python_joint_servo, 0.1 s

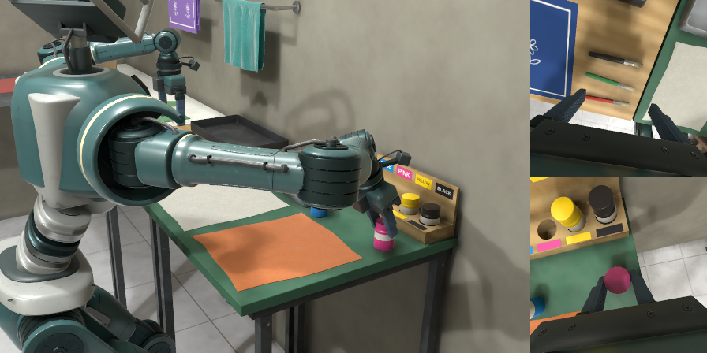R joints 93 56 -102 102 -111 64 -126, 548 -277 851, 43 0 -90, -2 -100 -1, 41. L joints 132 83 -119 116 100 -99 33, 357 388 960, 0 0 -100, 0 -100 0, 110. Torso joints 311. Base. Camera -236 -1079 1387, 49 79 -36, 85 -52 0
right.servo_j([1.622, 0.978, -1.785, 1.782, -1.933, 1.110, -2.201])
right.gripper.move(0.041)
left.servo_j([2.303, 1.440, -2.077, 2.031, 1.749, -1.730, 0.582])
left.gripper.move(0.110)
torso.move(0.311)
base.move(0.000, 0.000, 0.000)

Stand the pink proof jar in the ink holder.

right.servo_j([1.630, 0.980, -1.779, 1.785, -1.923, 1.120, -2.206])
right.gripper.move(0.034)
